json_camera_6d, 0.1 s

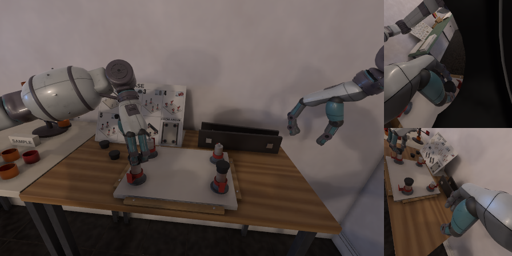R 350 18 517, -6 90 43, -58 -38 72, 52, tips 21 22 153, 34 94 155, 9 94 155. L -182 85 546, -4 90 43, -59 -37 72, 34, tips 23 -31 153, 34 -87 155, 8 -85 154. Camera 436, 5 -90 -43
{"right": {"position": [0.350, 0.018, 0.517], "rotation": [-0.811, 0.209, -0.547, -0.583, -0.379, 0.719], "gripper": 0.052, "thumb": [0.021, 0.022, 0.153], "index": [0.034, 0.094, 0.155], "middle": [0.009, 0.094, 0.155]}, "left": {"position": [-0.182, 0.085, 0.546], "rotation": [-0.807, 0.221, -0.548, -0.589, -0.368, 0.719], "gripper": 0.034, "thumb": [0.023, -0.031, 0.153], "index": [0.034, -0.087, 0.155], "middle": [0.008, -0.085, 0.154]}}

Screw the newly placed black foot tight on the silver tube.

{"right": {"position": [0.350, 0.018, 0.517], "rotation": [-0.811, 0.209, -0.547, -0.583, -0.379, 0.719], "gripper": 0.052, "thumb": [0.021, 0.022, 0.153], "index": [0.034, 0.094, 0.155], "middle": [0.009, 0.094, 0.155]}, "left": {"position": [-0.182, 0.085, 0.546], "rotation": [-0.811, 0.218, -0.543, -0.583, -0.371, 0.723], "gripper": 0.036, "thumb": [0.023, -0.030, 0.153], "index": [0.034, -0.088, 0.155], "middle": [0.008, -0.086, 0.154]}}
